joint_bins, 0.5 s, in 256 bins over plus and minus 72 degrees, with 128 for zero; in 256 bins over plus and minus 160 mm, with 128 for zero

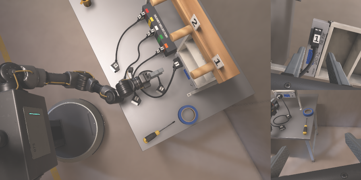R joints 85 104 -3 144 -78 38 -51, 291 -411 1212, 81 30 -51, 41 -90 12, 110. L joints 38 -1 -40 89 54 -36 -98, 746 143 967, 98 19 0, 0 0 100, 42. Torso joints 638. Base. Camera 547 -63 1963, 5 15 -99, 97 -26 1

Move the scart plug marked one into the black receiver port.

128 128 128 128 128 128 128 255 124 127 125 137 137 127 117 107 128 128 128 128
